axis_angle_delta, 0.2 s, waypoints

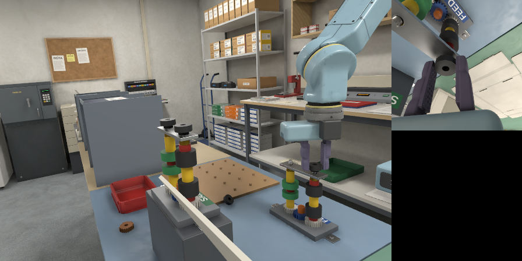R 544 -14 147, 1 0 -100, -87 49 -1, 26. Camera 981 324 344, -42 -88 -22, -89 45 -8

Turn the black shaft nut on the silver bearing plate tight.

position: 0.5 0.3 0.0; rotation: 0.00 0.00 -1.00 28.1; gripper: 1.6
